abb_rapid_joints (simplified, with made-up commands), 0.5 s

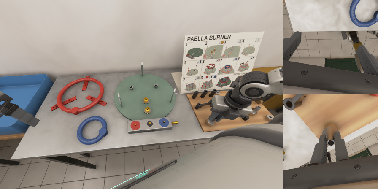R joints 27 115 -71 138 73 -46 70, 185 -402 912, 0 0 -100, -59 -81 0, 15. L joints 73 62 -61 121 91 -107 28, 367 254 1066, 0 0 -100, -50 -87 0, 110. Torso joints 474. Base. Head -22 52. Camera 110 -28 1340, 58 -23 -78, -37 -93 0
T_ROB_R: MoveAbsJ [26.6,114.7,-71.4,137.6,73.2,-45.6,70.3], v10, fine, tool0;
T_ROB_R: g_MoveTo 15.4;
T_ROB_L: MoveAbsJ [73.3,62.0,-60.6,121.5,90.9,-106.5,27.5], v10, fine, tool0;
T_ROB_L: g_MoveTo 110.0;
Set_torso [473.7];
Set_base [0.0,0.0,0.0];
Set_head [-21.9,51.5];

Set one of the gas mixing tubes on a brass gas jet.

T_ROB_R: MoveAbsJ [27.2,105.3,-54.7,140.2,78.1,-62.6,60.4], v150, fine, tool0;
T_ROB_R: g_MoveTo 9.6;
T_ROB_L: MoveAbsJ [73.4,61.9,-60.6,121.4,90.8,-106.5,27.5], v10, fine, tool0;
